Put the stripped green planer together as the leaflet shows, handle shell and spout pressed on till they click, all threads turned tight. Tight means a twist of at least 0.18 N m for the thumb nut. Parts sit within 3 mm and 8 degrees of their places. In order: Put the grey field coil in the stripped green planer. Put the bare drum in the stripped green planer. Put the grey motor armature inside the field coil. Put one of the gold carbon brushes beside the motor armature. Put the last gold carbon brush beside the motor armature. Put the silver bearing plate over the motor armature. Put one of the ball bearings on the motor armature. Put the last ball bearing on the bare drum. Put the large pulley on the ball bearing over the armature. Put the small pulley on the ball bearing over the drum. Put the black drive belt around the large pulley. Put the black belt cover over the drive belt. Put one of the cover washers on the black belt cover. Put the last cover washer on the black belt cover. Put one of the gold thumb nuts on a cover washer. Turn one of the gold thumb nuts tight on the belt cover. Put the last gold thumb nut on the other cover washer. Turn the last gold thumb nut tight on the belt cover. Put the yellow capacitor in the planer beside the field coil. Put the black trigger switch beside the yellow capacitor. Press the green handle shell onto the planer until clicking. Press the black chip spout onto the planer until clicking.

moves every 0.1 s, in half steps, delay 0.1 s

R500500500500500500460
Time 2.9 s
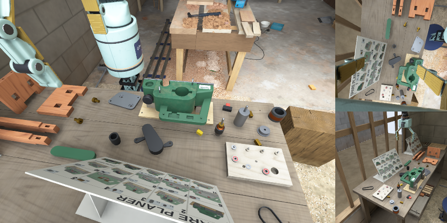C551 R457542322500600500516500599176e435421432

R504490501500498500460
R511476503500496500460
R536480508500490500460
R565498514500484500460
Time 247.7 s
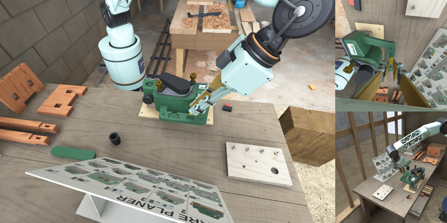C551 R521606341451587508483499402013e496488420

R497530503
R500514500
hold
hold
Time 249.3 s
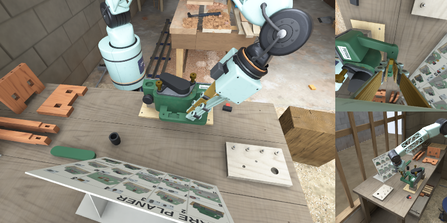C551 R521614341451587508484500401022e497490419

hold
R498490501500500500535
R498474501
R506452505501494498500
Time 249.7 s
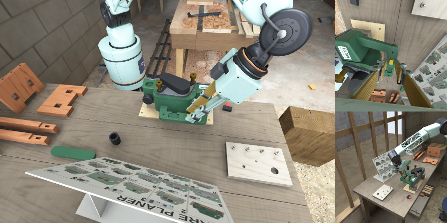C551 R521613341451587508484500401039e497490419

R518434511504484493500
R541434525509470489500
R569448542512456484500
R590470554513444481500
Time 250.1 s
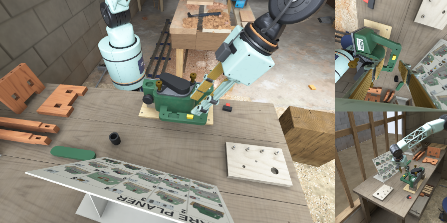C551 R528600346457590504504506400058e495481427

R596478561513438479500
R595488559510434478500
R593502557508432479500
R590522554507432481500
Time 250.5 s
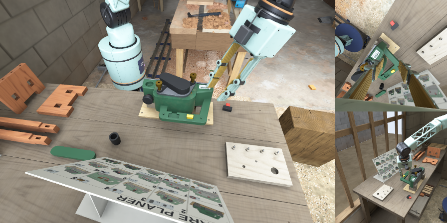C551 R548598358469595493549510414058e497472441

R585548551505432482500
R571572541501434483500
R552590532500436485500
R534596521498446488500
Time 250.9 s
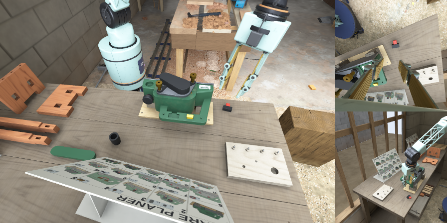C551 R561608366481597484581506442058e499469447

R518590511498458488500
R507570504497470490500
R502552499498484494500
R500532500
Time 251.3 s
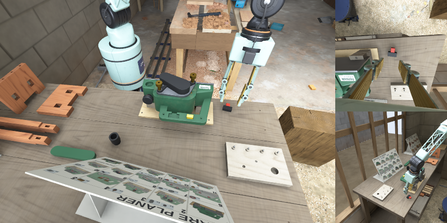C551 R565625368491597479594501466058e502471448

hold
hold
hold
R500502500
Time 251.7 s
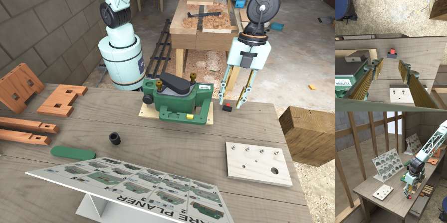C551 R565628368492597479594501467058e502471447

hold
hold
R501508504
R504520507
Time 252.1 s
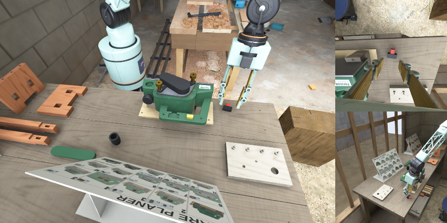C551 R565628369492597479594500467058e502472447

R505532509
R505538509499502498500
R502534506
R499524502
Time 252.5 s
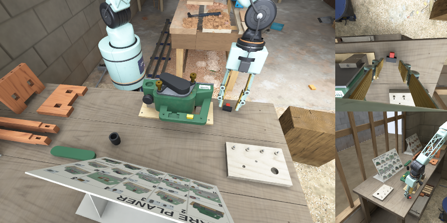C551 R566635370492597479594500466058e505474446

R500510500
R500502500
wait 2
R500500500500500500460
R500500500500500500460
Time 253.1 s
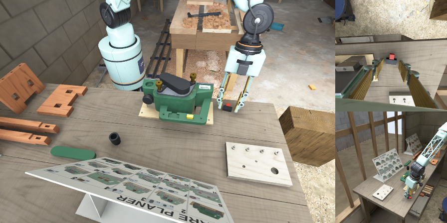C551 R566636370493597479594500466058e505475445

R500500500500500500460
R500500500500500500460
R500500500500500500490
R500500500500500500490
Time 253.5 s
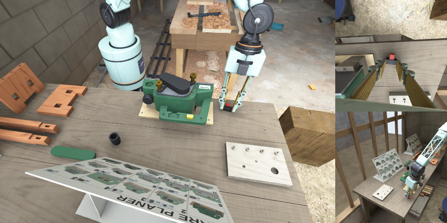C551 R566637370493597479594500466039e505475445

R500490500500500500490
R500474500
R498450501
R496430499502498501500
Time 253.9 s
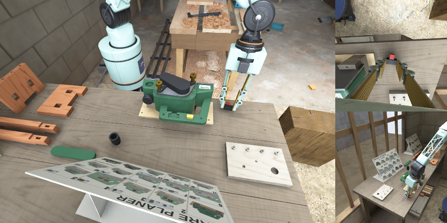C551 R566633370493597478594499466039e505474446

R491410497502496501500
R485396492501496502500
R476392489500496500500
R464396486501496502500
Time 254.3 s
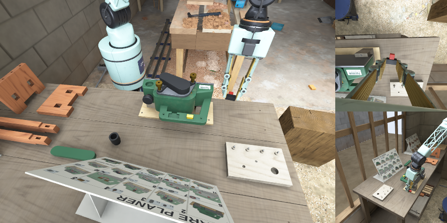C551 R563614369494597478595499468039e497466451

R450404480501494502500
R437410473501494502500
R423424467501494502500
R414440464501494502500
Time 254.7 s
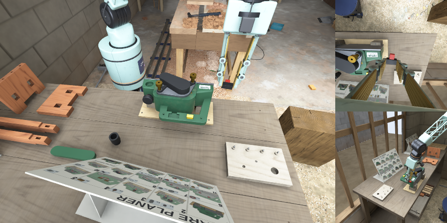C551 R550593364495597478596499473039e482454456

R407456462501494502500
R399468458501494502500
R397478456501496504500
R397488456499496504500
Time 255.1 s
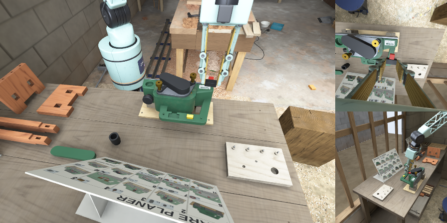C551 R530586356496598479597499478039e469449456

R397502456499496502500
R399520458499494502500
R411548462499494502500
R430572471499496502500
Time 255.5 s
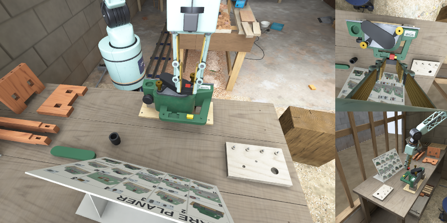C551 R510589347497598479598499482039e459448452

R452588481497496503500
R474588489
R490572495
R498552499
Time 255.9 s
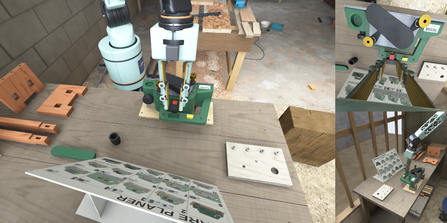C551 R503606344497597478599500484039e460452445

R501530502
R501512502500498500500
hold
hold
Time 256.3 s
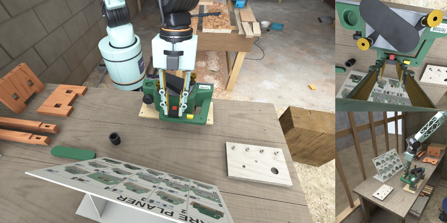C551 R503610344496597478599500484039e461453443

R500506500
R500512500500502500500
R500516500
R500514500
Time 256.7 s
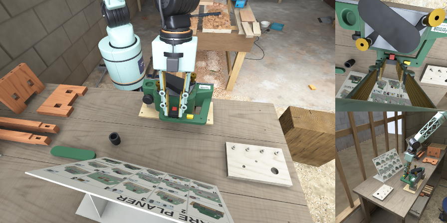C551 R503612344496597478599500484039e462454442

hold
R500504500
hold
hold
R500500500500500500510
